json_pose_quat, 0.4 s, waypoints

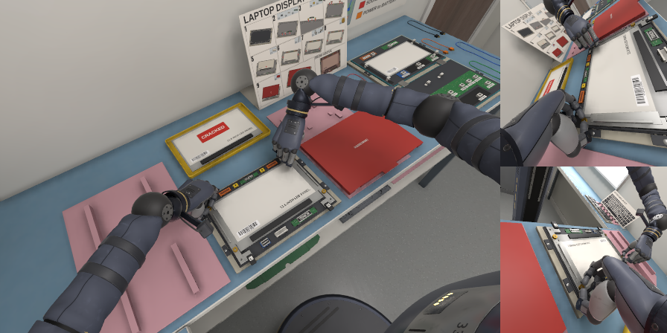R 545 -155 2, -4 5 -100, -52 85 7, 0, tips 17 35 106, 20 56 108, 7 44 69, -10 40 61, -21 40 55. L 555 120 1, 3 -5 -100, -47 88 -5, 0, tips 18 -35 106, 18 -57 108, 7 -44 69, -10 -40 61, -21 -39 55. Base. Camera 216 185 634, 50 -30 -82, -57 -82 -5
{"right": {"position": [0.545, -0.155, 0.002], "rotation": [0.010, 0.272, -0.962, -0.031], "gripper": 0.000, "thumb": [0.017, 0.035, 0.106], "index": [0.020, 0.056, 0.108], "middle": [0.007, 0.044, 0.069], "ring": [-0.010, 0.040, 0.061], "little": [-0.021, 0.040, 0.055]}, "left": {"position": [0.555, 0.120, 0.001], "rotation": [0.007, -0.242, 0.970, -0.027], "gripper": 0.000, "thumb": [0.018, -0.035, 0.106], "index": [0.018, -0.057, 0.108], "middle": [0.007, -0.044, 0.069], "ring": [-0.010, -0.040, 0.061], "little": [-0.021, -0.039, 0.055]}, "base": [0.000, 0.000, 0.000]}

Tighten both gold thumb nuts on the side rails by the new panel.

{"right": {"position": [0.545, -0.158, 0.000], "rotation": [0.000, -0.038, -0.999, -0.032], "thumb": [0.019, 0.048, 0.099], "index": [0.021, 0.047, 0.103], "middle": [0.007, 0.044, 0.064], "ring": [-0.010, 0.040, 0.058], "little": [-0.021, 0.040, 0.052]}, "left": {"position": [0.553, 0.118, 0.001], "rotation": [0.002, 0.071, 0.997, -0.030], "thumb": [0.019, -0.046, 0.101], "index": [0.020, -0.046, 0.102], "middle": [0.007, -0.044, 0.065], "ring": [-0.010, -0.041, 0.057], "little": [-0.021, -0.041, 0.053]}}
